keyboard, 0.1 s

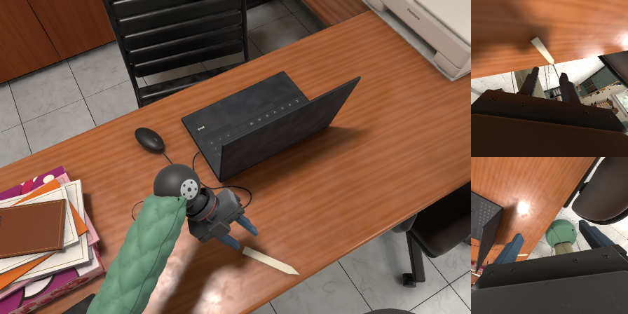R 527 508 516, 0 100 0, 96 0 -28, 110. L 0 806 262, 59 78 -22, 77 -47 44, 42. Camera 915, -2 87 50, 100 2 0

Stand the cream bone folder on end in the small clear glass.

L> d2 f5 s1 k3 q3 j1
